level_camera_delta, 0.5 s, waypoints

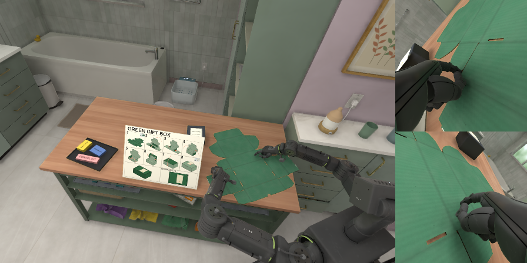R 500 1062 876, -7 100 5, -83 -9 56, 0, tips 27 65 80, 24 92 102, 5 34 54, -8 31 50, -19 32 46. L 197 1071 719, -4 100 7, -9 7 -99, 0, tips 27 -65 79, 23 -93 102, 5 -34 54, -8 -32 49, -18 -31 46. Base. Camera 1074, 5 70 71, 100 -8 0

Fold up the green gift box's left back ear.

R500500500t500500500i499499500m500500501r500500501l500500500 L486492520500500500500t500499500i501501500m500500500r500500500l500500500 B500500500
